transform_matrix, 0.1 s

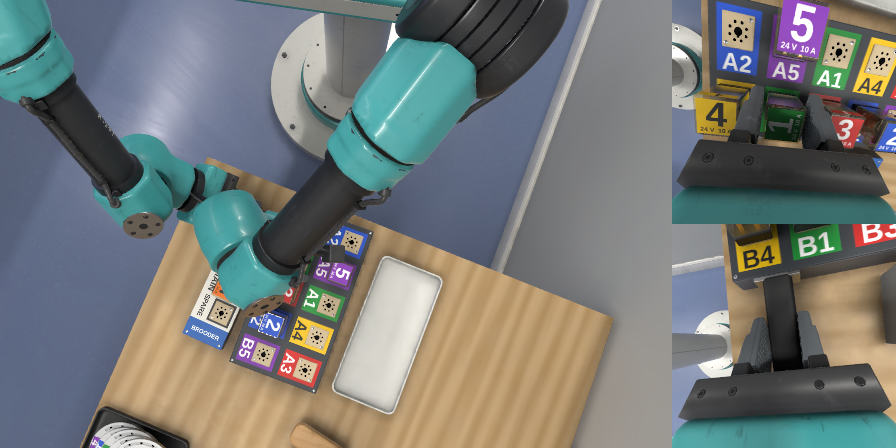R 561 -124 23, 14 71 -69, 98 -20 -1, 30. L 623 -18 67, 9 41 -91, 98 -20 0, 42. Camera 652 43 878, -11 -2 -99, -15 99 0
right matrix: 0.145 0.980 0.137 0.561 0.674 -0.199 0.711 -0.124 0.724 -0.011 -0.689 0.023; gripper: 0.030
left matrix: 0.180 0.980 0.087 0.623 0.889 -0.200 0.411 -0.018 0.420 0.003 -0.908 0.067; gripper: 0.042

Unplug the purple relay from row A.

right matrix: 0.151 0.980 0.128 0.560 0.673 -0.197 0.713 -0.124 0.724 -0.022 -0.689 0.023; gripper: 0.000
left matrix: 0.180 0.980 0.086 0.623 0.890 -0.199 0.410 -0.018 0.419 0.003 -0.908 0.073; gripper: 0.050
